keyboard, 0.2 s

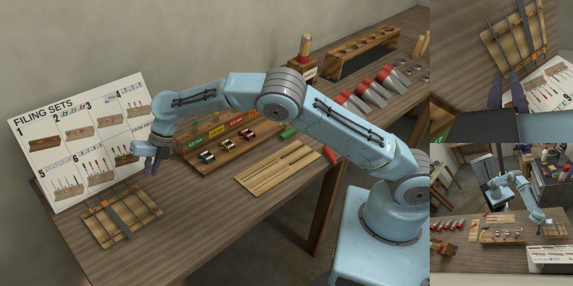R -188 707 737, -30 90 -33, -82 -42 -39, 13. Camera 819, -1 63 77, 100 1 0

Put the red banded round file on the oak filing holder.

> a10 f5 s11 i3 q7 l2
